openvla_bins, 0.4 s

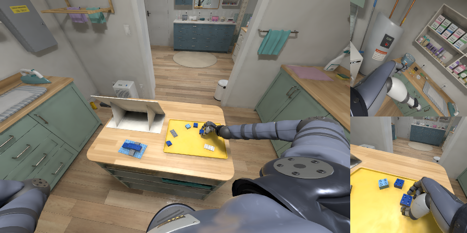R 193 104 826, -47 52 71, 21 -72 66, 24, tips 15 19 124, 15 73 126, 7 43 74, -10 40 66, -21 39 60. L -657 62 127, -66 -31 68, 71 -54 45, 96, tips 15 12 123, 21 -106 124, 4 -106 125, -13 -107 122, -28 -104 102. Base. Head -23 47. Camera 705, 0 -68 -74

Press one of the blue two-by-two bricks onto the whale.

128 128 128 128 128 128 41 128 130 128 128 122 127 128 128 128 128 128 128 128 128 128 128 128 128 128 128 128 255 128 128 128 128 128 128 128 128 128 128 128 128 128 128 128 128 128 128 128 128
